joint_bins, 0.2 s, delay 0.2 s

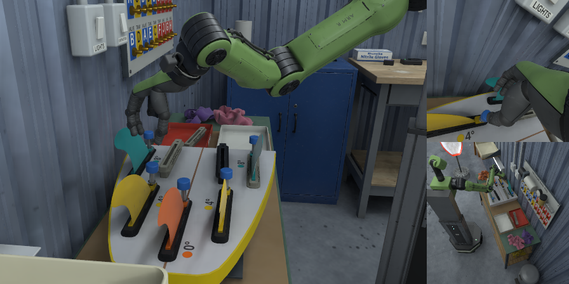R joints 27 46 85 -107 82, 480 -578 232, 8 -9 -99, -19 -98 8, 44, tips 15 18 124, 23 76 125, 6 76 125, -10 40 66. Torso joints 778. Base. Camera 1029 -139 485, -82 -44 -36, -48 88 1

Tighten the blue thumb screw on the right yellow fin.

127 124 115 135 131 115 128 128 128 128 128 128 128 128 128 128 128 128 128 128 128 128
